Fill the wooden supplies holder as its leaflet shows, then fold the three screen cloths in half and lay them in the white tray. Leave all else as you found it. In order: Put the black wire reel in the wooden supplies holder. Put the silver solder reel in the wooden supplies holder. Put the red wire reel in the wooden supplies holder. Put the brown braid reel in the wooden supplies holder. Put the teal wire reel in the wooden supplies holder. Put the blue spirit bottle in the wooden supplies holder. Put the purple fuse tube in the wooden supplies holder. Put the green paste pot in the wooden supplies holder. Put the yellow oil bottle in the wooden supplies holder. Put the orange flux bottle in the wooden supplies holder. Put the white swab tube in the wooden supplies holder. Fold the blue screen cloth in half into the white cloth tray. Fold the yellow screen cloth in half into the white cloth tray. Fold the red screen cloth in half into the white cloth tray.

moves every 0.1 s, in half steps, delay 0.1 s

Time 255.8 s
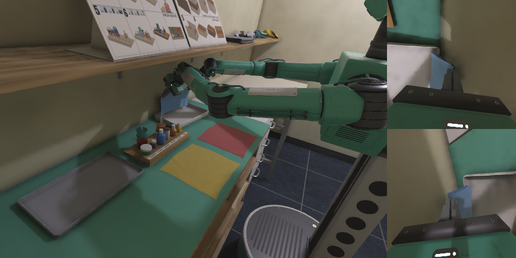C529 R502603569449577539561564453002e623559563 L468602524449577539439436547002e532562416

hold
hold
hold
R502498499
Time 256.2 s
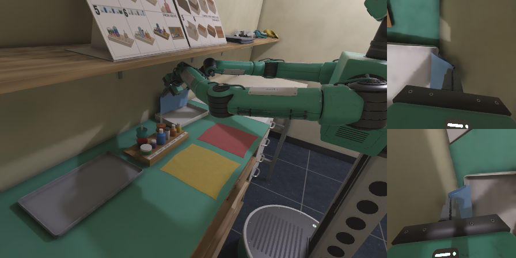C529 R502603569449577539561564453002e622559562 L468602525449577539439436547002e533562417

hold
hold
hold
hold
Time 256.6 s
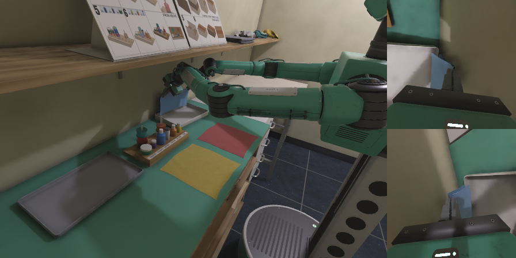C529 R502603569449577539561564453002e622559562 L468602525449577539439436547002e533562417

hold
hold
hold
hold
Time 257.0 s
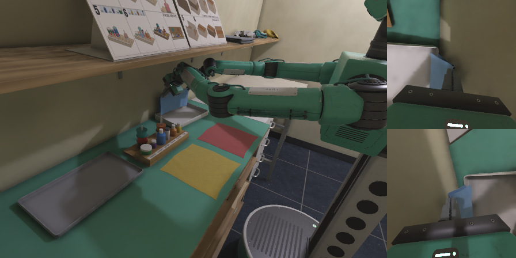C529 R502603569449577539561564453002e622559562 L468602525449577539439436547002e533562417

hold
hold
hold
hold
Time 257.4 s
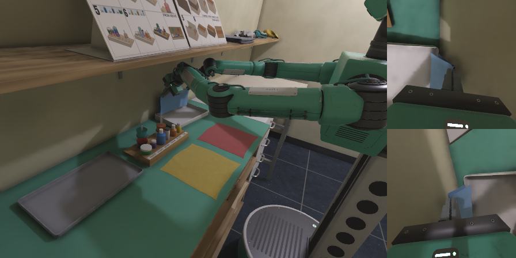C529 R502603569449577539561564453002e622559562 L468602525449577539439436547002e533562417

hold
R504502500 L504502498
R506508499 L505508498e502500505
R508516499 L505514498
